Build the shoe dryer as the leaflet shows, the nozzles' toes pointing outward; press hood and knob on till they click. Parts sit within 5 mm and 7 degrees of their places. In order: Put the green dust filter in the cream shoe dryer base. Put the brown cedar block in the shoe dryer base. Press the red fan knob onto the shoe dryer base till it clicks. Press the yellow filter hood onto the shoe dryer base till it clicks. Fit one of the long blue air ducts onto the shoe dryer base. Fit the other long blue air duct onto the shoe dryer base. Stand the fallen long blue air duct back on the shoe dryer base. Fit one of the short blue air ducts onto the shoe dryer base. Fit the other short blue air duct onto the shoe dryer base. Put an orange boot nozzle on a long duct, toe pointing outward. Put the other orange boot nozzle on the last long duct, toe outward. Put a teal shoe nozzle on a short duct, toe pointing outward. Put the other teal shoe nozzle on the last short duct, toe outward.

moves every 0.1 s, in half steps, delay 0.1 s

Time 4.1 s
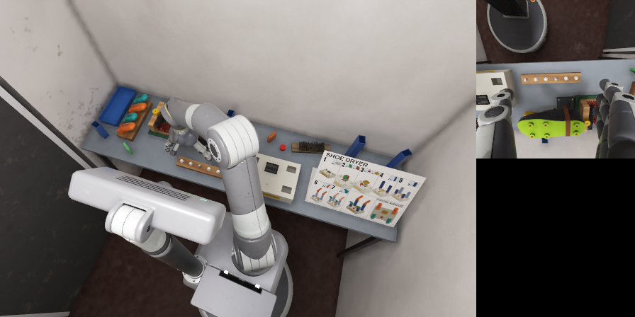C563 R444771399500600500408500539152t500408676i530590678m500590678r470590678e494643336

hold
Ri500503499r500503499
Ri500513494r500513494
Ri500520490r500520490
Ri500527483r500527483
Ri500521485r500521485
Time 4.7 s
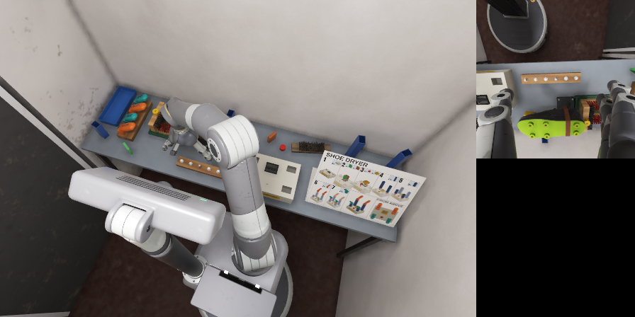C563 R444771399500600500408500539152t500408676i530606671m500590678r470606671e494643336

Ri500514489r500514489
Ri500507494r500507494
hold
Rt500501500m500499500
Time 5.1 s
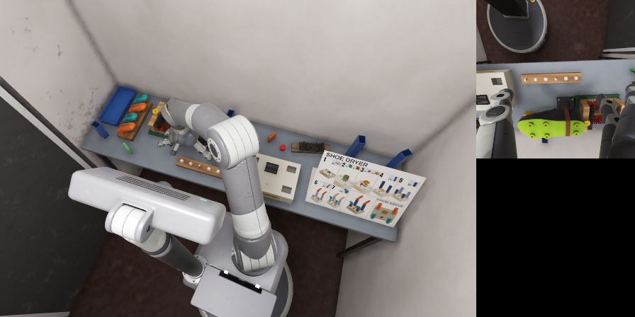C563 R444771399500600500408500539152t500407676i530624658m500590678r470624658e494643336

R487496504502496499500t500509500m500491500
R464490512506488498500t500512500m500488500
R434502522510478499500t500511499m500489499
R406522533516468499500t500509499m500490499
